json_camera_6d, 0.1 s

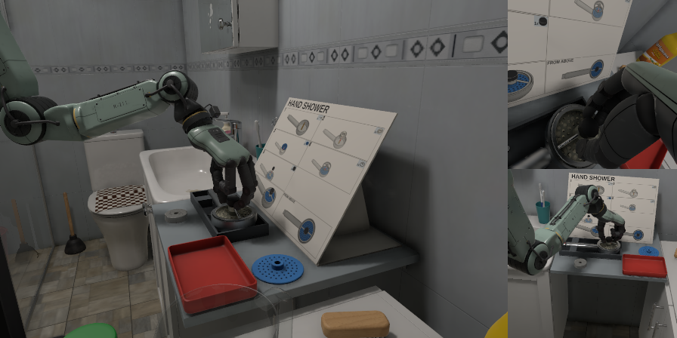R -47 64 743, 2 96 29, 80 15 -58, 31, tips 19 31 148, 30 81 149, 8 81 149, -13 49 79. Base. Camera 342, -2 -96 -28
{"arm": {"position": [-0.047, 0.064, 0.743], "rotation": [0.604, -0.241, 0.759, 0.797, 0.154, -0.585], "gripper": 0.031, "thumb": [0.019, 0.031, 0.148], "index": [0.030, 0.081, 0.149], "middle": [0.008, 0.081, 0.149], "ring": [-0.013, 0.049, 0.079]}, "base": [0.000, 0.000, 0.000]}

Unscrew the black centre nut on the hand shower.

{"arm": {"position": [-0.046, 0.064, 0.743], "rotation": [0.809, -0.180, 0.560, 0.587, 0.213, -0.781], "gripper": 0.031, "thumb": [0.019, 0.030, 0.148], "index": [0.030, 0.081, 0.149], "middle": [0.008, 0.081, 0.150], "ring": [-0.013, 0.049, 0.080]}, "base": [0.000, 0.000, 0.000]}
